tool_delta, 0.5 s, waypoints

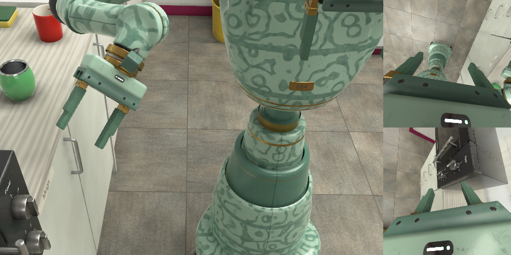R -172 512 545, -46 60 -65, -73 -68 -11, 66. L 232 346 549, 0 100 0, -100 0 0, 110. Camera 722, 1 67 74, 100 -2 0

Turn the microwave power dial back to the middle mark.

R552527543436476492500 L500499500500500500500
